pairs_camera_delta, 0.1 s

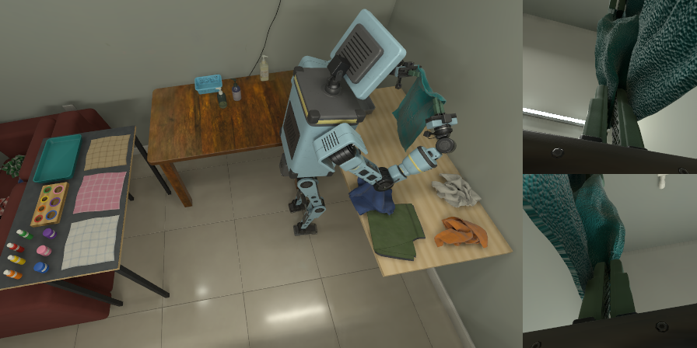R 786 -329 1227, -13 -99 10, -99 12 -3, 4. L 769 -487 1335, 10 48 -87, 99 -13 4, 7. Base. Camera 2207, -4 -55 -83

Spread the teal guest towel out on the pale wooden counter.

R: position x=+0 y=+0 z=+0 rotation rx=+0.0 ry=+0.1 rz=-0.1 grip=-4 | L: position x=+0 y=+0 z=+0 rotation rx=+0.0 ry=+0.1 rz=+0.0 grip=+1
